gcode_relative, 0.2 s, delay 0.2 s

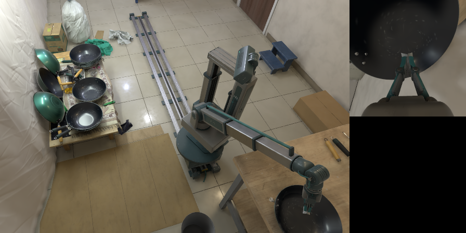R 244 840 684, 8 36 -93, -39 87 30, 1. Base. Camera 997 644 1827, -43 -43 -79, -75 66 5

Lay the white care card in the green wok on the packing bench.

G91 G1 X-0.1 Y0.5 Z-1.0 A0.0 B0.0 C0.0 S0.0
